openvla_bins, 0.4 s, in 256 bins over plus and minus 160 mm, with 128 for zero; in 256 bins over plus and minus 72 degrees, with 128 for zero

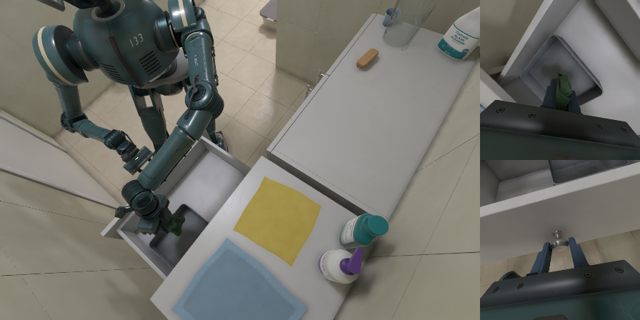R -328 66 930, 66 68 31, -63 73 -25, 34. L -244 222 763, 10 64 77, 13 -77 62, 13. Base. Camera 878, -12 -40 -91

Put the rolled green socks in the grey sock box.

128 128 128 128 128 128 0 139 158 163 128 128 128 19 128 128 128
